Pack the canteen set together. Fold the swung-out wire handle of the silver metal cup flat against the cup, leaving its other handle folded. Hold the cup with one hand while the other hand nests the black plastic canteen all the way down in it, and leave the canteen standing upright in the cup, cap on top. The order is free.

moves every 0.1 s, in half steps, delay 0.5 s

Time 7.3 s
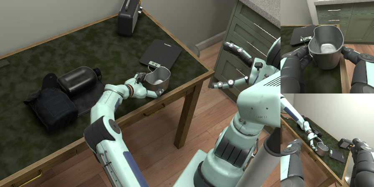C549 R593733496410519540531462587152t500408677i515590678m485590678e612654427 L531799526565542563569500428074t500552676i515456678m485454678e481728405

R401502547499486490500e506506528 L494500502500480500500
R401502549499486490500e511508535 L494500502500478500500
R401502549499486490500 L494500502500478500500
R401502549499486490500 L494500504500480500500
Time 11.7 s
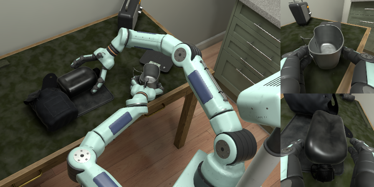C549 R449801535431562463438476575136t500421679i515579679m485579679e559731503 L526801530522542588597501475074t500551676i515456678m485454678e463760395

Rt500510500i500490500m500490500
Rt500508500i500489500m500489500
Rt500494500i500488500m500488500
Rt500499501i500497501m500497501
Rt500514502i500491501m500492501
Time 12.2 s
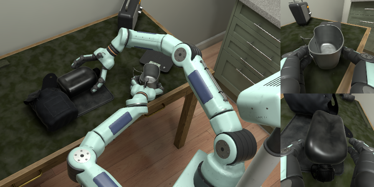C549 R449801535431562463438476575131t500423677i515576678m485576678e559730503 L526801530522542588597501475074t500551676i515456678m485454678e463760395

Rt500530502i500486502m500487502
Rt500531501i500481501m500482501
Rt500532500i500475500m500477500
Rt500531499m500475500
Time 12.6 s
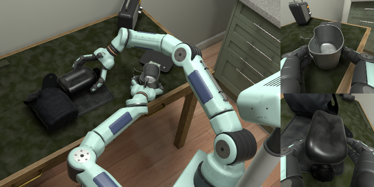C549 R449801535431562463438476575120t500424677i515567678m485566678e559730503 L526801530522542588597501475074t500551676i515456678m485454678e463760395

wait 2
R500490500
R500478500
R502460498502502496500
R506444500501504492500
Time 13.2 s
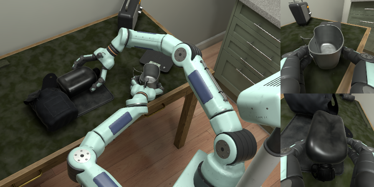C549 R449801535431562463438476575116t500429677i515568678m485567679e559730503 L526801530522542588597501475074t500551676i515456678m485454678e463760395

R512426499503508484500
R520420499504510478500
R528418498506512471500
R536424499508514467500
R542428499508516465500
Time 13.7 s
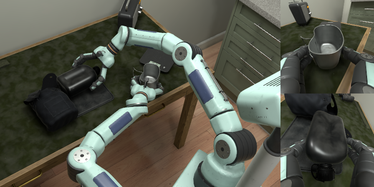C549 R449797535431563464439476575116t500429677i515568678m485567679e559727503 L526801530522542588597501475074t500551676i515456678m485454678e463760395

R548430499508516465500
R552434498508514465500
R554438498505514464500
R556448500505514464500
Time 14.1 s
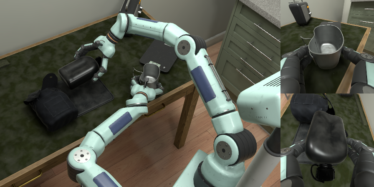C549 R453781535439574471441483579116t500429677i515568678m485567679e559711496 L526801530522542588597501475074t500551676i515456678m485454678e463760395

R558456500507516463500
R562466500508516465500
R564472499508514465500
R564478499507514463500
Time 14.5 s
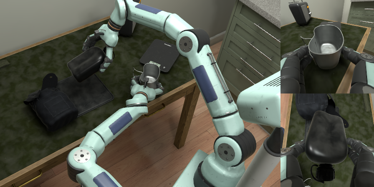C549 R464767536457588482448492585116t500429677i515568678m485567679e558697487 L526801530522542588597501475074t500551676i515456678m485454678e463760395

R564480499507514463500
R564482499505516464500
R564484499505516464500
R560490500505514464500
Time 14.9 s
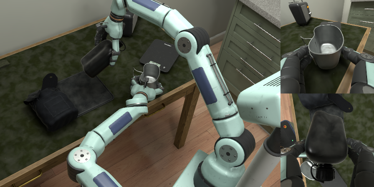C549 R477757536478597490457499590116t500429677i515568678m485567679e555691480 L526801530522542588597501475074t500551676i515456678m485454678e463760395

R560496500507514463500
R558500500507516463500
R558502500505516464500
R558504500505514462500
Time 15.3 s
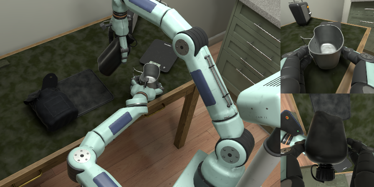C549 R491753536503600497468504595116t500429677i515568678m485567679e552688475 L526801530522542588597501475074t500551676i515456678m485454678e463760395

R556506500505514464500
R554508500506514466500
R552512500506514468500
R544518501504512472500
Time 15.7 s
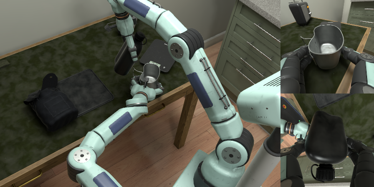C549 R505751537527596501481505598116t500429677i515568678m485567679e548689472 L526801530522542588597501475074t500551676i515456678m485454678e463760395

R532520502504508478500
R522520500503506486500
R512514499501504492500
hold
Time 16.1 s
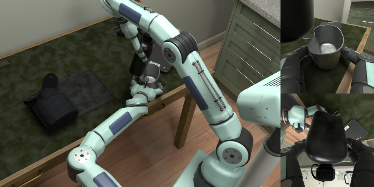C549 R518751537550587500493503600116t500429677i515568678m485567679e542692471 L526801530522542588597501475074t500551676i515456678m485454678e463760395

R500502500500500498500 Lt500474496i500521496m500522496
R500500500
hold
hold
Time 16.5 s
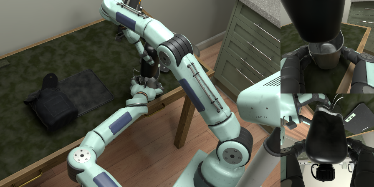C549 R525755537563577499501500600116t500429677i515568678m485567679e539694470 L526801530522542588597501475074t500551676i515456678m485454678e463760395

R500506500
R500512500
R502520500498498500500e509500507
R502526500
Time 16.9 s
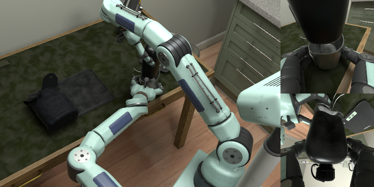C549 R526756537565576499501500600116t500429677i515568678m485567679e539695471 L526801530522542588597501475074t500552676i515456678m485454678e463760395

R500522500
R498516498
R500508500
hold
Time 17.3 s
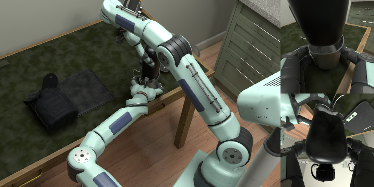C549 R526757537565576499501500600116t500429677i515568678m485567679e539695471 L526801530522542588597501475074t500552676i515456678m485454678e463760395

hold
hold
R498508500
R498522500
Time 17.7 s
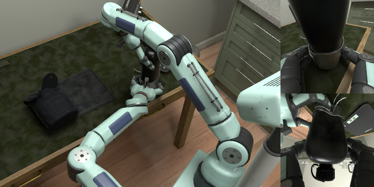C549 R526762537565576499500501600116t500429677i515568678m485567679e539696472 L526801530522542588597501475074t500552676i515456678m485454678e463760395

R498540500
R500552500502502502500
R498558498
R498556498
R498546500
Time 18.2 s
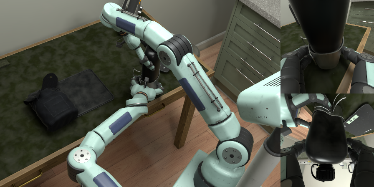C549 R526763537565576499500501600116t500429677i515568678m485567679e540696472 L526801530522542588597501475074t500552676i515456678m485454678e463760395

R500536500
R500522500
R498510500
hold
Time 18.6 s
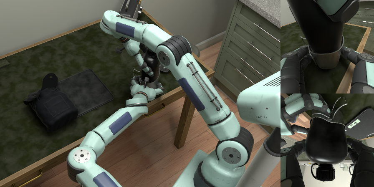C549 R526774537564577499501500600116t500429677i515568678m485567679e539698474 L526801530522542588597501475074t500552676i515456678m485454678e463760395

hold
Rt500524501i500481501m500482501
R500500500t500508501i500494501m500494501
Rt500499500i500501500m500501500
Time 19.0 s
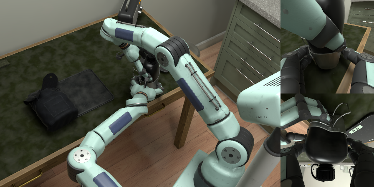C549 R526782537564576499501500600116t500429677i515568678m485567678e538701476 L526801530522542588597501475074t500551676i515456678m485454678e463760395

hold
Ri500501500m500501500
Rt500500501i500501500m500501500
Rt500498500i500503500m500503500
R498498500t500494500i500506500m500507500
R490496501t500492499i500509500m500510500
R480492503502500502500t500491500i500511500m500511500
R463486509506500502500t500492500i500511500m500511500
R447480514508498503500i500507500
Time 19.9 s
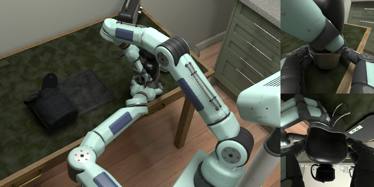C549 R526782537564577499501500600121t500426677i515570678m485569678e538701476 L526801530522542588597501475074t500551676i515456678m485454678e463760395

R433478517510498505500
R429476519512498505500
R437480521517496507500
R453488521521496509500
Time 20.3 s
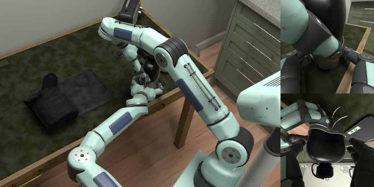C549 R523781538563577500501499600141t500417677i515581678m485581679e537702475 L526801530522542588597501475074t500552676i515456678m485454678e463760395

R474498524525494512500
R488508525529494514500
R498512522533494516500
R502514524533494518500
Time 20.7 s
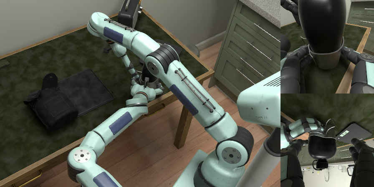C549 R509776542561579507500491600150t500413677i515586678m485586679e530710475 L526801530522542588597501475074t500552676i515456678m485454678e463760395

R504516524531492518500
R508516527529494516500e538454493
R510514533523494512500
R515512539515496509500
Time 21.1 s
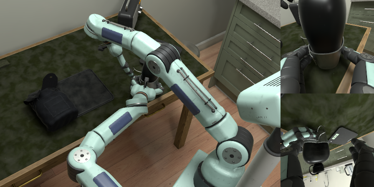C549 R504776547553581524498472596150t500413677i515586678m485586679e530706472 L526801530522542588597501475074t500552676i515456678m485454678e463760395

R521508543508498505500
R523506544
R525502540
R527502534
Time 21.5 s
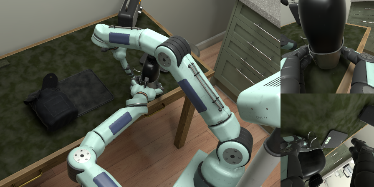C549 R504780553543579544499451587150t500413677i515586678m485586679e538695469 L526801530522542588597501475074t500552676i515456678m485454678e463760395

R528500528
R530500520
R527498512
R521498507
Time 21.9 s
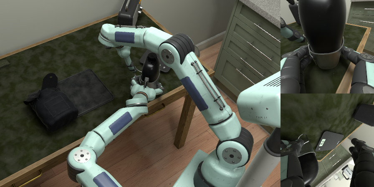C549 R508781563539578549499447585150t500413677i515586678m485586679e541694471 L526801530522542588597501475074t500552676i515456678m485454678e463760395

R514498503
R510500501
hold
R502500500
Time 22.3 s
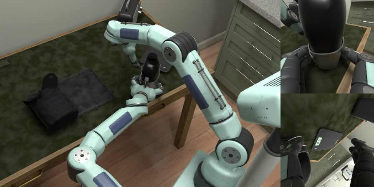C549 R514782568539578549499447585150t500413677i515586678m485586679e544694474 L526801530522542588597501475074t500552676i515456678m485454678e463760395

hold
hold
R492498503 Lt500487499i500511498m500511498
R484492503 Lt500499500i500501500m500501500
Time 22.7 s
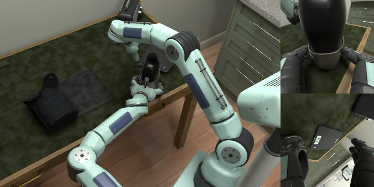C549 R517781569539578549499447585151t500413677i515586678m485586679e546693475 L526801530522542588597501475074t500552676i515456678m485454678e463760395

R472482506 Lt500501500i500499500m500499500
R465472509
R461458511 Lt500500499i500499500m500499500
R461448511 Lt500501500i500499500m500499500
R463438509 Lt500504500i500495500m500495500
R466436506 Lt500508501i500487500m500489500
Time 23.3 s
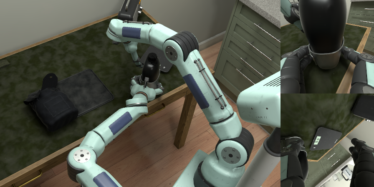C549 R515780569539578549499447585150t500413677i515586678m485586679e545694475 L526801530522542588597501475076t500553677i515455678m485453678e463760395

R472438506 Lt500510500i500485500m500484500
R478448508 Lt500510500i500486500m500487500
R484464505 L498494494t500510500i500489500m500489500
R490478503 L495484484i500492500
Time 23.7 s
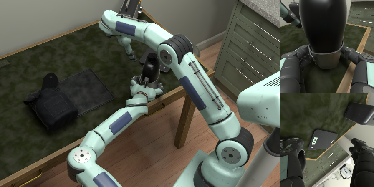C549 R507770572539578549499447585150t500413677i515586678m485586679e541698475 L526801530522543588597501475080t500555676i515454678m485452678e463760395

R496488500 L492470471t500503500
R498496500 L491458459t500499500
L488450449t500499500
L484444445
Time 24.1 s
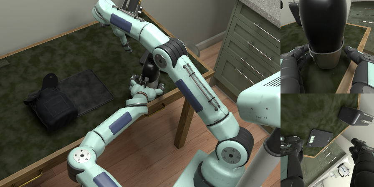C549 R501758573539578549499447585150t500413677i515586678m485586679e536703475 L526801530522543588597500475106t500566677i515438678m485437678e463760395

L486446447500500500500e469462462
L489452455e473466464
L492466467e484474477
L496478478
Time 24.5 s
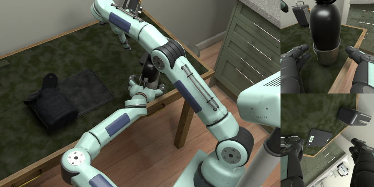C549 R500756573539578549499447585150t500413677i515586678m485586679e535705475 L524794523522542588597500476115t500570677i515432678m485432678e459756391

R500498500 L497490490
hold
L500500500
hold
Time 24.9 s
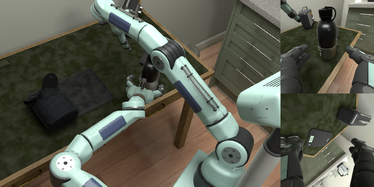C549 R500757573539578549499447585150t500413677i515586678m485586679e535705475 L521784512522542588597501476115t500570677i515432678m485432678e452748382

hold
hold
hold
hold
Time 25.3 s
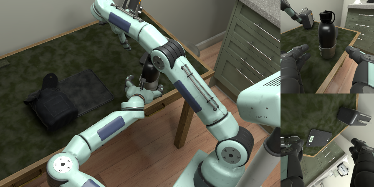C549 R500756573539578549499447585150t500413677i515586678m485586679e535705475 L521782510522542588597500476115t500570677i515432678m485432678e450745380

hold
hold
hold
hold
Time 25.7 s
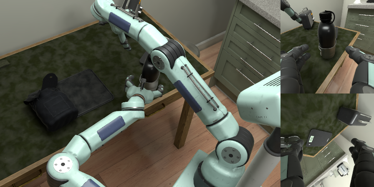C549 R500756573539578549499447585150t500413677i515586678m485586679e535705475 L521782510522542588597500476115t500570677i515432678m485432678e450745380

hold
hold
hold
hold
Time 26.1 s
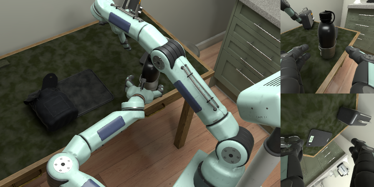C549 R500756573539578549499447585150t500413677i515586678m485586679e535705475 L521782510522542588597500476115t500570677i515432678m485432678e450745380

done
